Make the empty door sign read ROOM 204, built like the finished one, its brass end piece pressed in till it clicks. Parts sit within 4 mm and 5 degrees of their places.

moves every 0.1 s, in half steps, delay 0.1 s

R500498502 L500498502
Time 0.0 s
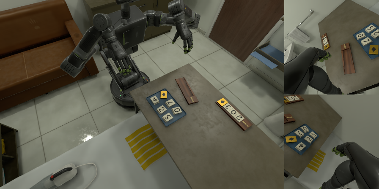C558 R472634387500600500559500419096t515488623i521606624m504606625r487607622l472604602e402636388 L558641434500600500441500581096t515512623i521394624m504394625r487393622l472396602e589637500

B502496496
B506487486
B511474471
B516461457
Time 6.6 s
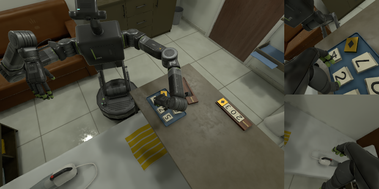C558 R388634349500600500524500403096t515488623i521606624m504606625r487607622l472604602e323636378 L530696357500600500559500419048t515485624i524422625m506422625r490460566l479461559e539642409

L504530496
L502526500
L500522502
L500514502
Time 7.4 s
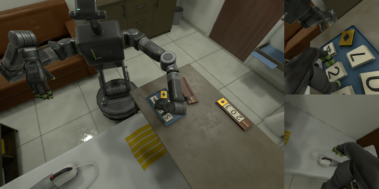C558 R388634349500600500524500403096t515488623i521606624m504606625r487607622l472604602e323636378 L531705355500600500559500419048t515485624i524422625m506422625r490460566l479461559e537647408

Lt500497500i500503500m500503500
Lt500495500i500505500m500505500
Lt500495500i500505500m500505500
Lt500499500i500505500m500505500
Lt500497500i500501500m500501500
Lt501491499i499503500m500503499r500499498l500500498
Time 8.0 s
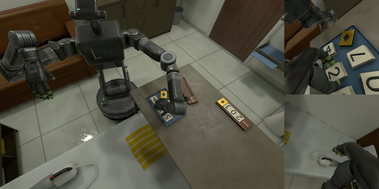C558 R388634349500600500524500403096t515488623i521606624m504606625r487607622l472604602e323636378 L531705355500600500559500419041t515482625i524426626m506426626r490460566l479461559e537647408

Lt501485497i499504499m500504498r500500497
Li499505499m500505498r500500497l501500497
L500496502t501486497i500508498m500508498r500500497
L500482502t501487498r500500497l501499498
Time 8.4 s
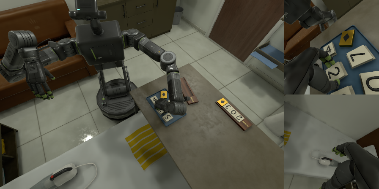C558 R388634349500600500524500403096t515488623i521606624m504606625r487607622l472604602e323636378 L531705355500600500559500419039t515480624i523426626m506426625r490460563l479461557e537647408

L500466504498496500500r500500497l501499498
L507456517498482500500i499507499m500507498r500500497l500500498e524476524
L519456532500464500500t501485497l500500498e542476546
L534462553500438500500r500499497l500500498e569482584
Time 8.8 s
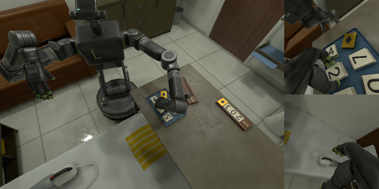C558 R388634349500600500524500403096t515488623i521606624m504606625r487607622l472604602e323636378 L532700356500600500563500422039t515481624i524427625m506427625r490460560l479460554e539644410

L544468568500418500500t501489498i500505499m500505499l500499498e583488615
L550474578500408500500t500495500i500504500m500504500e584496642
L550482578500408502500t499508503i501498501m500498502r500501509l500501507e570504646
L531492555500436502500t499504503i500501502m500502502r500501509e542504600
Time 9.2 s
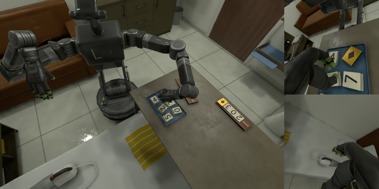C558 R388633350500600500524500403096t515488623i521606624m504606625r487607622l472604602e323636378 L540693368501600500593499462016t516465622i523435624m506435623r490459557l478459552e554641431

L514494523500470502500t499501502i500502501e516502546
Lt500495500i500505500m500505500e501502506
Lt500494500i500507500m500505500
Lt500494500i500506500m500505500
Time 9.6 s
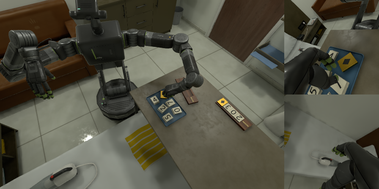C558 R388634350500600500524500403096t515488623i521606624m504606625r487607622l472604602e323637378 L544693375500600500599500490016t515468625i524437626m506437625r490460566l478461559e560642444

Lt500495500i500506500m500505500
Lt500495500i500507500m500505500
Li500505500m500503500
L500498496500490500500t500508500i500493500m500494500
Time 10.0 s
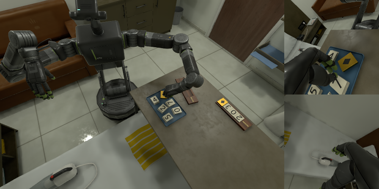C558 R388634350500600500524500403096t515488623i521606624m504606625r487607622l472604602e323637377 L544693375500600500599500490003t515462625i524444626m506443625r490460566l478461559e560642444

L505500490500474500500t500514500i500487500m500487500
L509502485500452500500t500518500i500481500m500483500
L516504479500432500500t500517500i500482500m500484500
L518504473500418500500
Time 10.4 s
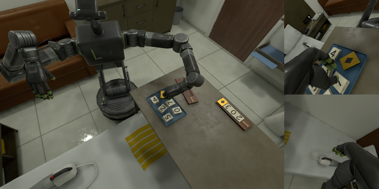C558 R388634349500600500524500403096t515488623i521606624m504606625r487607622l472604602e323637377 L545693373500600500600500506026t515473625i524433626m506432625r490460566l478461559e561643446

L521504470498414500500i500495499e510502547
L519504469498412498500e508496545
L519502469498412498500e506498543
L519502469498412500500e505496537
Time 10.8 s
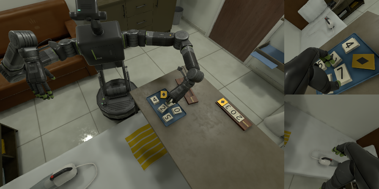C558 R388634350500600500524500403096t515488623i521606624m504606625r487607622l472604602e323637377 L549695367500600501581499559047t515484625i524422625m506422625r490460566l478461559e562643455

L518504471498414500500
L518504471498414500500
L519502469498414498500
L516502471498418498500
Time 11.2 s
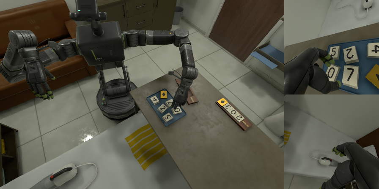C558 R388634349500600500524500403096t515488623i521606624m504606625r487607622l472604602e323637377 L553696361500600501533499595047t515484625i524422625m506422625r490460566l478461559e563643460

L514498473500426498500
L512500479500440500500
L509502487498458500500
L503502494498476500500
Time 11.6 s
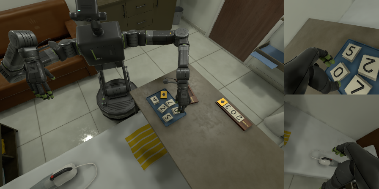C558 R388634349500600500524500403096t515488623i521606624m504606625r487607622l472604602e323637377 L557697355500600500479500598047t515484625i524422625m506422625r490460566l478461559e563641456

L500500500500490498500e499492494
hold
hold
hold
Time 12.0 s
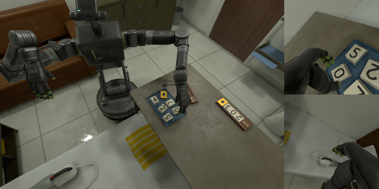C558 R388634350500600500524500403096t515488623i521606624m504606625r487607622l472604602e323637377 L557697355500600500472500596047t515484625i524422625m506422625r490460566l478461559e562640456

L498508500
L498516500
L496522500
L498522500
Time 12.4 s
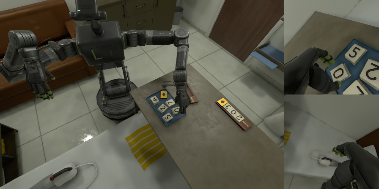C558 R388634349500600500524500403096t515488623i521606624m504606625r487607622l472604602e323637377 L557699354500600500472500596047t515484625i524422625m506422625r490460566l478461559e562640455

L498522502
L498520502
L498514502
L498510502
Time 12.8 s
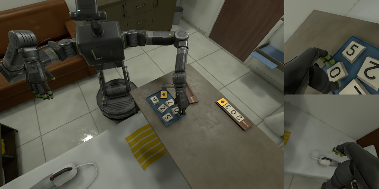C558 R388634349500600500524500403096t515488623i521606624m504606625r487607622l472604602e323637377 L557704354500600500472500596047t515484625i524422625m506422625r490460566l478461559e562642455

hold
hold
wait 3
L500496500
hold
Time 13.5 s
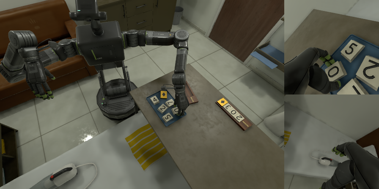C558 R388634349500600500524500403096t515488623i521606624m504606625r487607622l472604602e323637377 L557705354500600500472500596047t515484625i524422625m506422625r490460566l478461559e562642455

L498496500
hold
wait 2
Lt500492500i500505501m500505500
Li500505501
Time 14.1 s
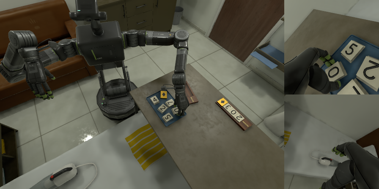C558 R388634349500600500524500403096t515488623i521606624m504606625r487607622l472604602e323637377 L557705354500600500472500596047t515484625i524422625m506422625r490460566l478461559e562642454

Lt500493500i500505500m500505500
Lt500496499i500502499m500502499
Lt500490498i499504499m500504499r500499498l501500499
Lt501485497i499507499m500506498r500500497l501500497
L500488502t501485497r500500497
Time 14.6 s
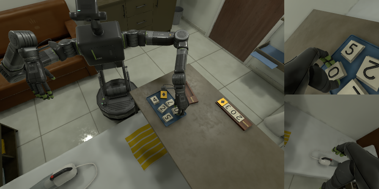C558 R388634349500600500524500403096t515488623i521606624m504606625r487607622l472604602e323637377 L557705354500600500472500596040t515480625i524425626m506425625r490460564l479461558e562642454

L500472502i499508499m500507498r500500497l500500497
L501458512r500500497
L505456531r500500497l500499498
L515458561
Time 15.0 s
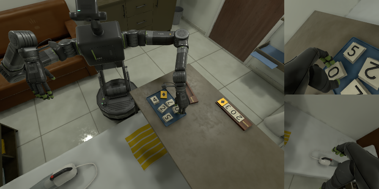C558 R388634349500600500524500403096t515488623i521606624m504606625r487607622l472604602e323637377 L557700355500600500472500596039t515480625i523425626m506425625r490460561l479460555e562641456

L522462592r500500497l500499498
L528472615
L530482623
L532490623502502502500r500499498l500499498
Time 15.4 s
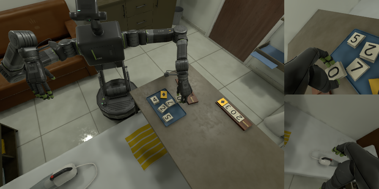C558 R388634350500600500524500403096t515488623i521606624m504606625r487607622l472604602e323637377 L562694374501600500472500596039t515480625i523425626m506425625r490460558l479459553e563645473

L532496623
L532504625502502500500e460558613
L529516627r499498499e451564608
L526522617500502500500
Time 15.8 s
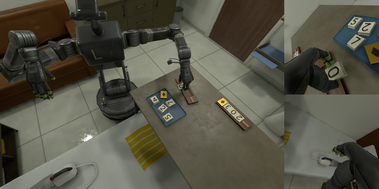C558 R388634349500600500524500403096t515488623i521606624m504606625r487607622l472604602e323637377 L568694398500600500473500596039t515480625i523425626m506425625r491459556l478458551e558656496

L523524602
L519520578
L514514553
L507510531
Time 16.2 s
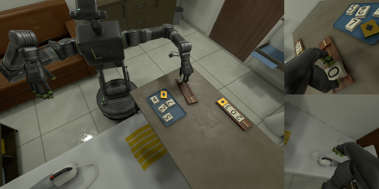C558 R388634350500600500524500403096t515488623i521606624m504606625r487607622l472604602e323637377 L573698417500600500473501596039t515480625i523425626m506425625r490458556l478458551e548665513

Le494508505
hold
L500498500502500500500
hold
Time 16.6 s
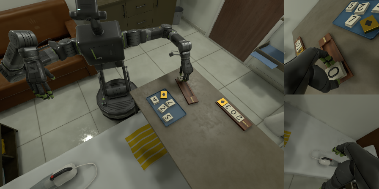C558 R388634350500600500524500403096t515488623i521606624m504606625r487607622l472604602e323637377 L574700420500600500474500596039t515479625i523425626m506425625r490458556l478458551e545667516

hold
L483494492
L465492483
L443494467e511496487
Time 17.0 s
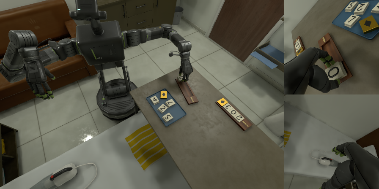C558 R388633350500600500524500403096t515488623i521606624m504606625r487607622l472604602e323637377 L572699419500600501474499596039t515479625i523425626m506425625r490458556l478458551e546666516

L427498458498500500500e516492481
L425506458e516494479
L435516464
L454514474
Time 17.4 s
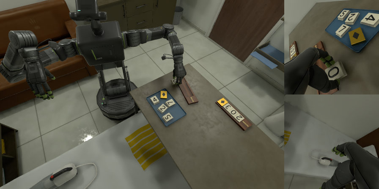C558 R388633350500600500524500403096t515488623i521606624m504606625r487607622l472604602e323637377 L557700410500600500473500596039t515479625i523425626m506425625r490458556l478458551e549664511

L467516485
L483514492
L492518497
L498516500
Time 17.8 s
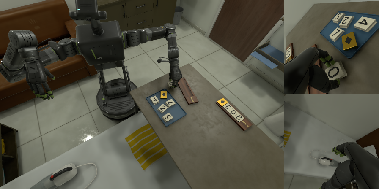C558 R388634350500600500524500403096t515488623i521606624m504606625r487607622l472604602e323637377 L553704408500600500473500596039t515479625i523425626m506425625r490458556l478458551e550663510

L500512502
hold
hold
hold
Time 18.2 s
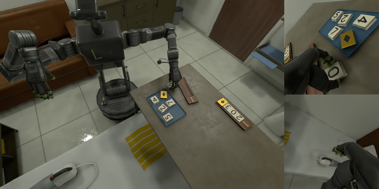C558 R388634350500600500524500403096t515488623i521606624m504606625r487607622l472604602e323637377 L553706408500600500474500596039t515480625i523425626m506425625r490458556l478458551e550663510

L498498500t501489498i500506499m500505499
Lt500496500i500502500m500502500
Lt500501500i500499500m500499500
Lt500501500i500498500m500499500
Lt500501500i500498500m500498500
Lt500502500i500498500m500497500
Lt500503500i500497500m500497500
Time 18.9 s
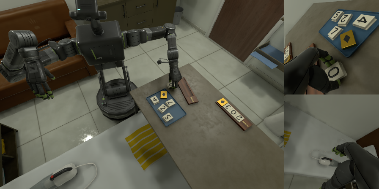C558 R388634350500600500524500403096t515488623i521606624m504606625r487607622l472604602e323637377 L553706408500600500474500596044t515482625i524423626m506423626r490458556l478458551e550663510

Lt500503500i500498500m500499500r500501502l500501501
Lr500501504l501502503
Ll501502505
L500496500i500501500r500501506l500501503
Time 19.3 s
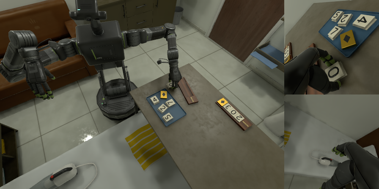C558 R388634350500600500524500403096t515488623i521606624m504606625r487607622l472604602e323637377 L553706408500600500474500596049t515485625i524421626m506421626r490459559l478460553e550663510

L500482500
L498466500500504500500r500501505l500500502
L493456489500516500500r500500502
L490458477500534500500r500500502e516496475
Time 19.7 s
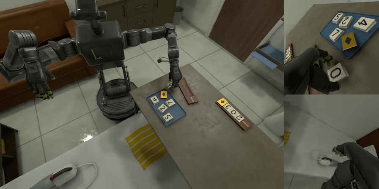C558 R388634350500600500524500403096t515488623i521606624m504606625r487607622l472604602e323637377 L553702408500600500475500597048t515485625i524422626m506421626r490460565l478461557e550663510

L485462463500558500500l501500502e526488456
L478466450500578500500e535472439
L475476444500588500500e539460423
L475486442500590500500l500500501
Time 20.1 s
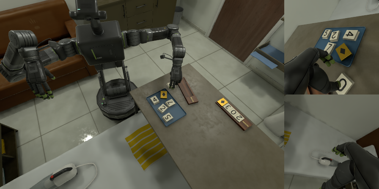C558 R388634350500600500524500403096t515488623i521606624m504606625r487607622l472604602e323637377 L550695400500600500518500598048t515485625i524422626m506421626r490460566l479461559e555659502

R498498500 L477492442498590500500
L475498442498590500500
L475498444498588500500
L475498444500590500500
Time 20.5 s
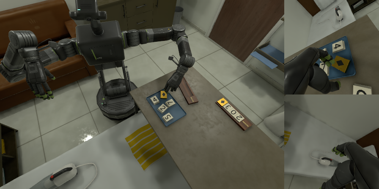C558 R388634349500600500524500403096t515488623i521606624m504606625r487607622l472604602e323637377 L545694388500600500571500570048t515485625i524422626m506421626r490460566l479461559e562649483

L475498444500590500500e498450363
L473498443500590500500e484458360
L473496443498592500500e472470357
L475496444498590500500e460480356
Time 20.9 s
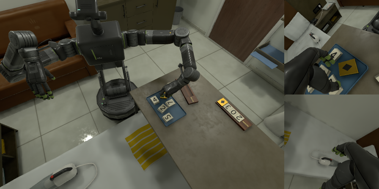C558 R388634349500600500524500403096t515488623i521606624m504606625r487607622l472604602e323637377 L540694377500600500599500515048t515485625i524422626m506421626r490460566l479461559e562639456

L475496444500588500500
L475498446500588500500
L476506450500582500500
L480510456500570500500e434508404
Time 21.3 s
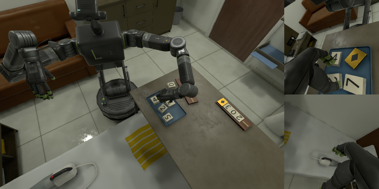C558 R388634349500600500524500403096t515488623i521606624m504606625r487607622l472604602e323637377 L535695364499600500586501450048t515485625i524422626m506421626r490460566l479461559e550637423

L485512469500552498500e446504429
L490508479498536498500
L497506492498518498500
hold
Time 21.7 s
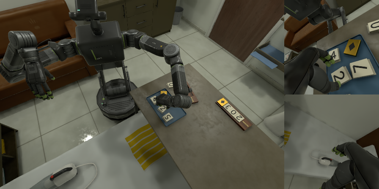C558 R388634349500600500524500403096t515488623i521606624m504606625r487607622l472604602e323637377 L533697359500600500569500428048t515485625i524422626m506421626r490460566l479461559e542638413

L500498504500500500500
L500498502
L500498502
hold
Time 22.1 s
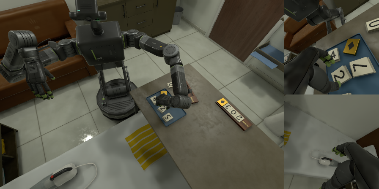C558 R388634349500600500524500403096t515488623i521606624m504606625r487607622l472604602e323637377 L533697359500600500569501428048t515485625i524422626m506421626r490460566l479461559e542638413

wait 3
L502498504
hold
L500498502
hold
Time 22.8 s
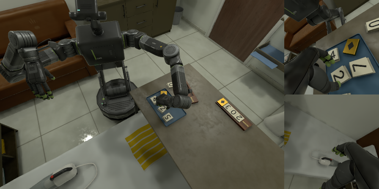C558 R388634349500600500524500403096t515488623i521606624m504606625r487607622l472604602e323637377 L533697359500600500569500428048t515485625i524422626m506421626r490460566l479461559e542638413

hold
L500508500500498500500
L502518496
L502524496500496498500
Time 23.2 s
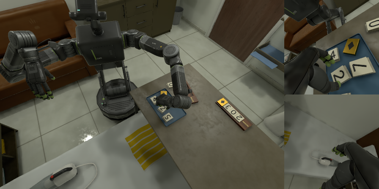C558 R388634349500600500524500403096t515488623i521606624m504606625r487607622l472604602e323637377 L533698359500600500569500428048t515485625i524422626m506421626r490460566l479461559e542639413

L502522496
L500520500
L500520500
L500516502
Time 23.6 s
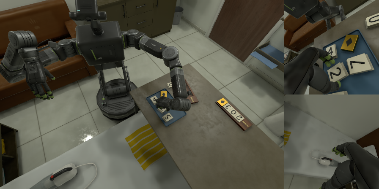C558 R388634349500600500524500403096t515488623i521606624m504606625r487607622l472604602e323637377 L534703358500600500571500429048t515485625i524422626m506421626r490460566l479461559e541642411

L500510502
hold
L498500502
hold
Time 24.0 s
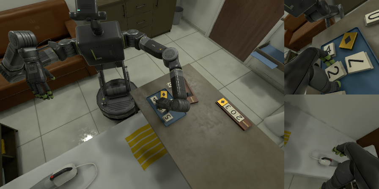C558 R388634349500600500524500403096t515488623i521606624m504606625r487607622l472604602e323637377 L533705358500600500571500429048t515485625i524422626m506421626r490460566l479461559e541643411

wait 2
Lt500494500i500506500m500506500
hold
Li500506500m500506500
Lt500497499i500503499m500501499
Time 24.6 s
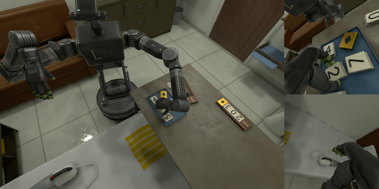C558 R388634349500600500524500403096t515488623i521606624m504606625r487607622l472604602e323637377 L533705358500600500571500429041t515482625i524426626m506426626r490460566l479461559e541643411

Lt500492498i499504499m500503499r500500499l500500499
Lt501486497i499506498m500505498r500500497l501500497
L500488502t501485497m500506498
L500472502i500507499r500500497l501499497
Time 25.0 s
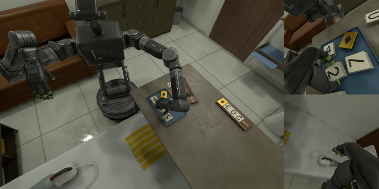C558 R388634349500600500524500403096t515488623i521606624m504606625r487607622l472604602e323637377 L533705358500600500571500429040t515481624i524426625m506426625r490460564l479461557e541643411

L505460510500490500500r500500497e509478513
L512456523500476500500i499508499r500500497l500500498e525474532
L525458540500454500500r500500497l500500498e549476564
L537464557498432500500e570482602
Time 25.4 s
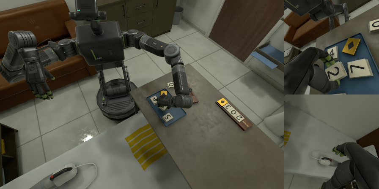C558 R388634349500600500524500403096t515488623i521606624m504606625r487607622l472604602e323637377 L535698360501600500578500437039t515481624i524426625m507426625r490460561l479460555e543639414

L546472572500416502500r500499497l500499498e577492633
L548480576500410502500e568496644
L548486576500410502500
L546492574500412500500t502487498r500499498l500499499
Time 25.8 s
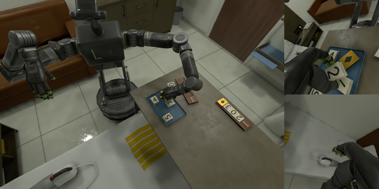C558 R388633349500600500524500403096t515488623i521606624m504606625r487607622l472604602e323637377 L544693373500600500599500489039t515481624i524426625m507426625r490459558l479459552e557637438

L546498574500412500500
L544498572500412500500
L544496574500412502500r499498499l500500499
L544496574500412502500e486564635
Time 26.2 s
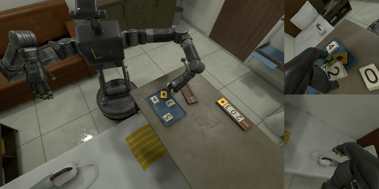C558 R388634349500600500524500403096t515488623i521606624m504606625r487607622l472604602e323637378 L554693390500600500584500555039t515481624i524427625m507426625r490458556l478458551e563645476

L546498574500412500500e473570626
L546502574502412500500e464572613
L544506572500412500500
L544518574500412500500
